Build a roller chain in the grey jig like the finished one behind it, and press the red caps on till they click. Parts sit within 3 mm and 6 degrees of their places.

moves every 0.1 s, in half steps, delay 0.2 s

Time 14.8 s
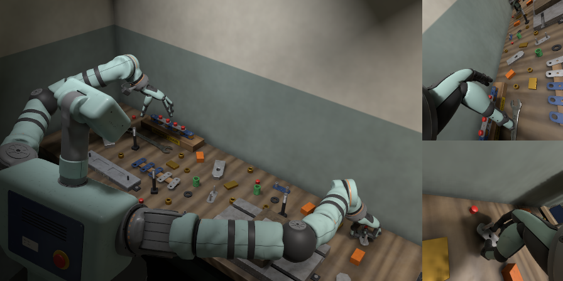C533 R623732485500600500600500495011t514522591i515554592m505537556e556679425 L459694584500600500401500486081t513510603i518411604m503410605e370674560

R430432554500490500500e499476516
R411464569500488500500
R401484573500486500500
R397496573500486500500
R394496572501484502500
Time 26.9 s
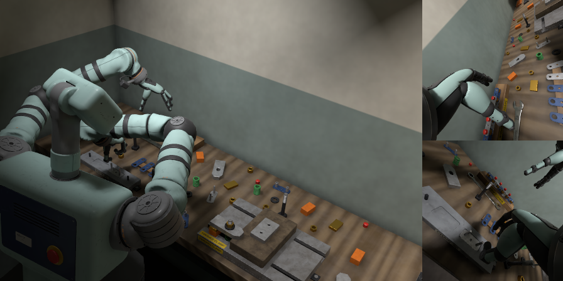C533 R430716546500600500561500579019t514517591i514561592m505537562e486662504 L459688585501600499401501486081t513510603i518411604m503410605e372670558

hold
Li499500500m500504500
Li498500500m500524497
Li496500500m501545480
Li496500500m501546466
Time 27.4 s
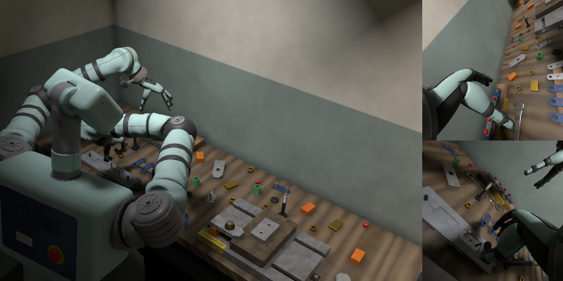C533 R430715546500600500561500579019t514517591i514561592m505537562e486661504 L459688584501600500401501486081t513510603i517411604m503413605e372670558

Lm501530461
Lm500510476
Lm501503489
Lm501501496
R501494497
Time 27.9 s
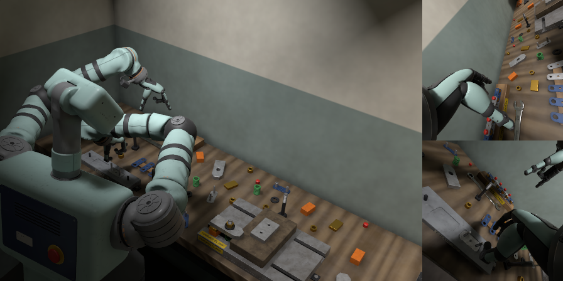C533 R430715546500600500561500579019t514517591i514561592m505537562e486661504 L459688585501600499401501486060t513511603i513412604m505463565e372670558

R503470497500498500500 Lm500500498
R505440496500496500500
R517412494500492500500
R537396494500490500500e543454483
R573418491500486500500e580482479
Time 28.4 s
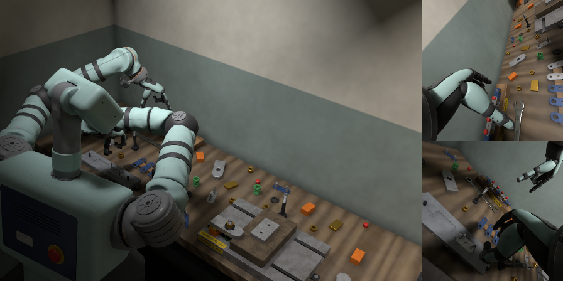C533 R430707546500600500559500580019t514517591i514561592m505537562e486657503 L459688585501600499401501486060t513511603i513412604m505463562e372670558

R608454491500484500500e612506471
R627482489500484500500e624534463
R631494489500482500500e622556455
R629498490499482498500e617560443
R629498490499482498500e605564432
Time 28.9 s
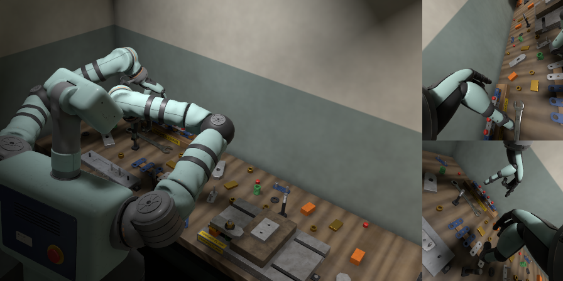C533 R460692543499600501545500589019t514517591i514561592m505537562e518657492 L459688585501600499401501486060t513511603i513412604m505463562e372670558

R630498487499480498500e595568424
R628500488499480498500e581568422 L501498493t500498501i500502501
R629498490499480498500e564562423 L517498479501502502500t500493501i500507499
R629498490499480498500 L535500462501504502500t500490498i500512494
R629498490501480497500 L555504438500508500500t500488494i500513490
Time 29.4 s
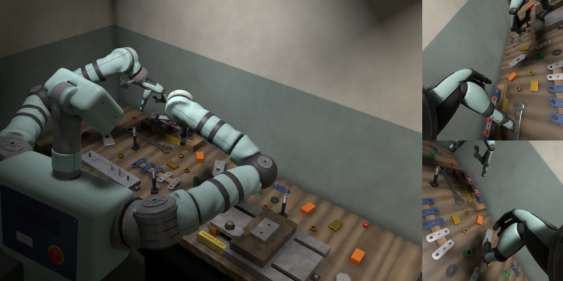C533 R496692541500600500527500596019t514517591i514561592m505537562e542674471 L460688583500600500401500486057t513509604i513415605m505463562e373670558

R629498490501482497500 L571506419500510500500i500511487
R628496488499484498500e521532444 L580504411500514500500i500510491
R627498489499484498500 L581506408500516500500t497501492i500508495
R621500491499486498500 L581506408500518500500i500503499
R610498492501488497500 L581506408499518498500t498501487i500503500
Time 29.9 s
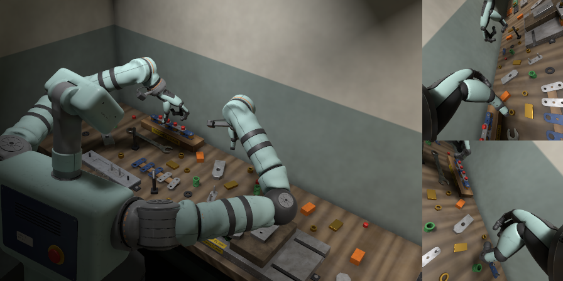C533 R533692538500600500510500599019t514517591i514561592m505537562e551682452 L480690561500600500400500497030t514492605i513434591m505463562e388669556

R583502493502492499500 L581504408501518497500t499494491
R551506497499496498500 L579508409502520499500t500499500
R522502499 L576520415500518500500t500497500i500504499m500500499
R502498499 L568536423499518498500t500498498i500499500m500501500
L549570443499518498500t500498497i500499500m500500501
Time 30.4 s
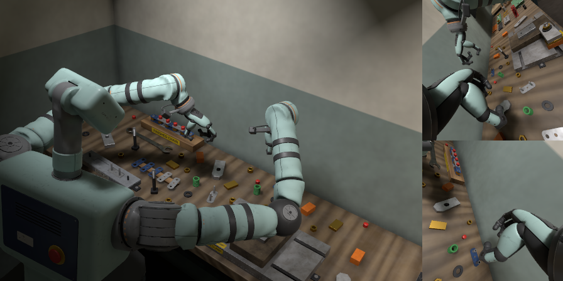C533 R553693536500600500504500600019t514517591i514561592m505537562e552684448 L503694536499600501401499515028t513491594i514438591m505463562e411669548

L526600466499514498500t500499497m500500501
L512608483499512498500t500497499i500500501
L504602494502510499500i500503499m500500499
L499578498502506499500t500499500i500501500
L497548497
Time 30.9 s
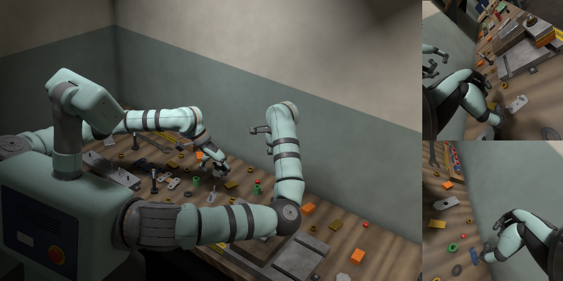C533 R553693536500600500504500600019t514517591i514561592m505537562e552684448 L512717527499600500404499528024t513487591i514437592m505463563e418682543

L497522497t501499500i500498500
Li500499500m500500501
hold
Lt500499500
hold
hold
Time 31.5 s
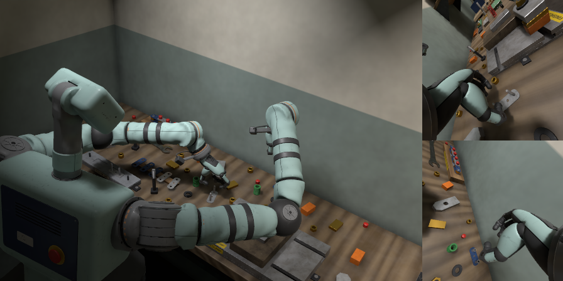C533 R553693536500600500504500600019t514517591i514561592m505537562e552684448 L512727527500600501404499530022t514485591i514437591m505463563e418690542

hold
R494496501 L498496501
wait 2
L493516494499502498500
L490536493497502499500t500498500i500502500
L491540495t500497500m500500499
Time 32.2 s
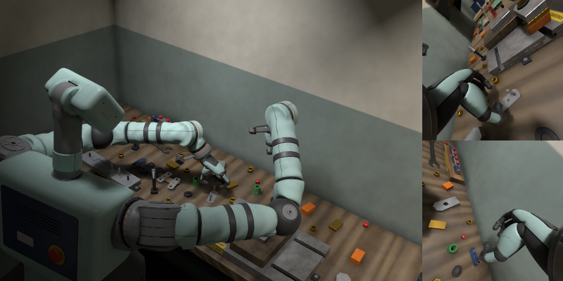C533 R553693536500600500504500600019t514517591i514561592m505537562e551684449 L512728527500600501405500530022t514485591i514437591m505463563e417691541

L494534496t500498500
L495524498t500498500i500502500
L497512499t500499500i500500501
L497504499t500501500
Lt500501500i500499500m500500501
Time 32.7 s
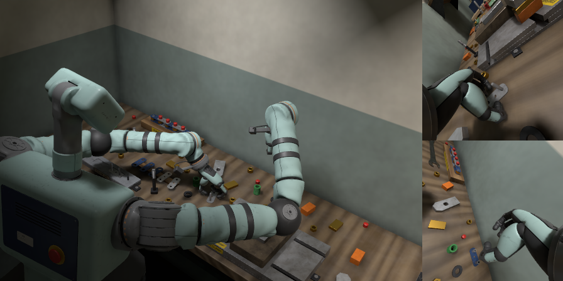C533 R553693536500600500504500600019t514517591i514561592m505537562e552684449 L511737526500600500405500531018t514482591i514440591m505463562e416697540

hold
Lt501495500i501505500
hold
hold
Li500505500
Li500505500
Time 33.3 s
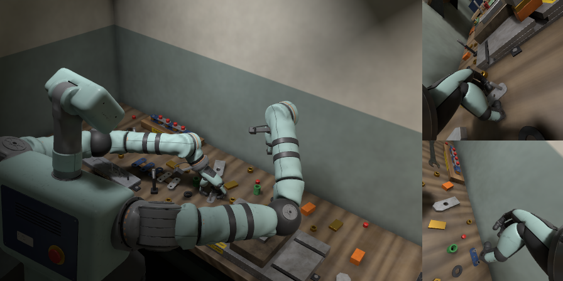C533 R553693536500600500504500600019t514517591i514561592m505537562e551684449 L511738526500600500405500530014t514480591i514442592m505463563e416697540

Lt500499500i500505500
Lt499500499i500501499m500500499
Lt500498498i501502498m500500497
hold
Lt501495499i501505499m500500497
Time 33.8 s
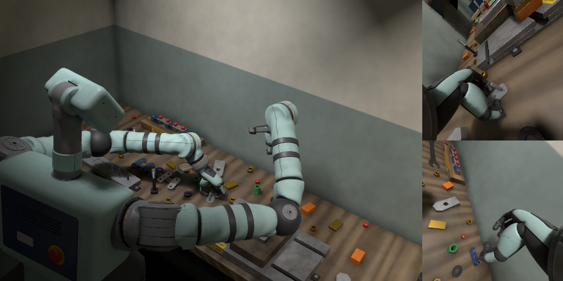C533 R553693536500600500504500600019t514517591i514561592m505537562e551684449 L511737526500600500405500530011t514479591i515446592m505464562e416697540

Lt500496499m500500497
hold
Lm500500497
L497482499
L496454500500496500500
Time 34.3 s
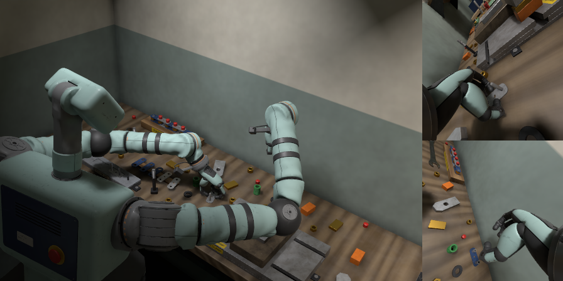C533 R553693536500600500504500600019t514517591i514561592m505537562e551684449 L511737526500600500405500530011t515478591i515446592m505463558e416697540

L478428505500490500500m500500498
L449412514500480500500
R495494498 L417424525500470500500
L390456534500464500500
L376482541500460500500
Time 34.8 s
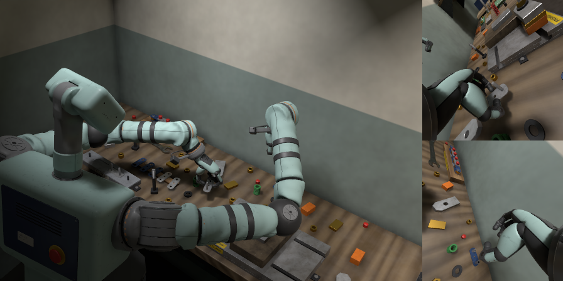C533 R553693536500600500504500600019t514517591i514561592m505537562e552684449 L503722529500600500402500519010t515478591i515446593m505463555e406687549

L371494541498456501500
L373498540499452503500
L373498540499450503500
L373498540499450503500
L373498540499450503500
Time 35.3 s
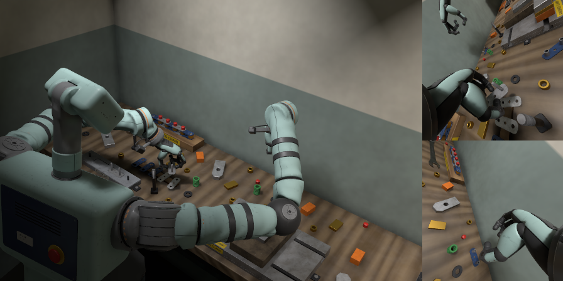C533 R553693536500600500504500600019t514517591i514561592m505537562e552684449 L470718541501600500403501477010t515478591i515446593m505463555e373682557

L373498540498452501500
L372498543501454502500
L371500541501456502500
L373502540499460503500
L387518536499468503500
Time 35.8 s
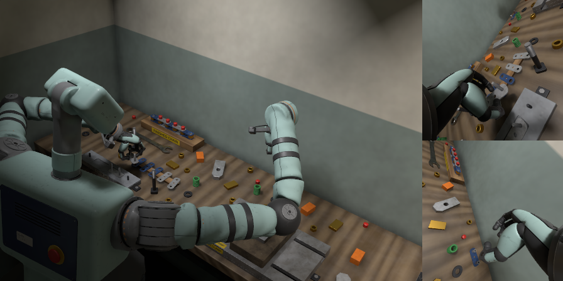C533 R552693536500600500504500600019t514517591i514561592m505537562e551684449 L435718553501600500423501437010t515478591i515446593m505463555e340673549

L412544529501476502500
L445556519501486502500
L476550506
L494532501500498500500
L499512498
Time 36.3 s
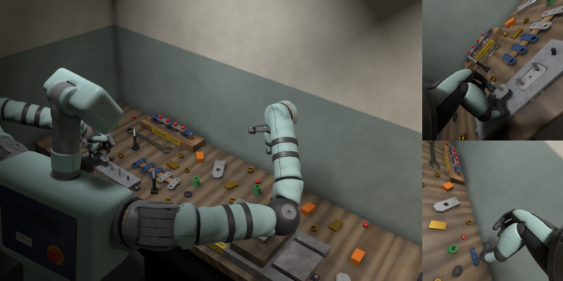C533 R552693536500600500504500600019t514517591i514561592m505537562e551684449 L412728561500600500439500421010t514478591i515446593m505463555e324671539

hold
hold
hold
L499498498
hold
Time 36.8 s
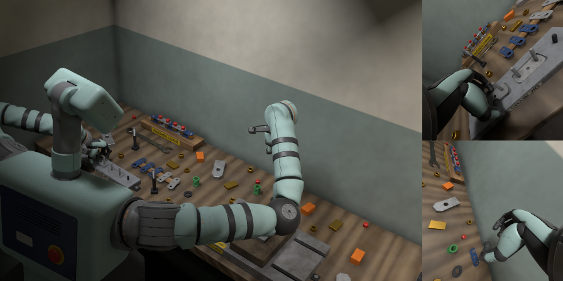C533 R552693536500600500504500600019t514517591i514561592m505537562e551684449 L412732561501600500439500420010t514478591i515446593m505463555e324672539

L499498498499500498500
L501498497499500494500
L501498497499500492500
L498500496499498492500
hold
L499498498499500498500
